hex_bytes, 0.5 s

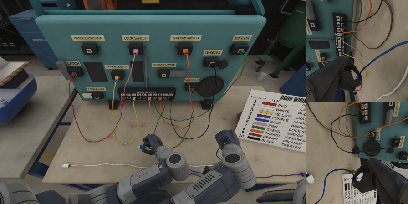R 343 541 232, 69 71 16, -23 0 97, 3, tips 15 34 124, 16 61 125, 7 45 63, -10 43 56, -22 42 51. L -41 611 243, -71 71 7, -9 0 -100, 5, tips 15 -34 124, 16 -62 125, 7 -45 64, -10 -42 57, -22 -42 52. Base. Head 0 48. Camera 711, 0 74 67, 100 0 0

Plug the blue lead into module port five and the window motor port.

A1DA3B29B52C804523FFF80080080080080080080080080080080080080080080071870A75DA11805A07FFF800800800800800800800800800800800800800800800800800800800800
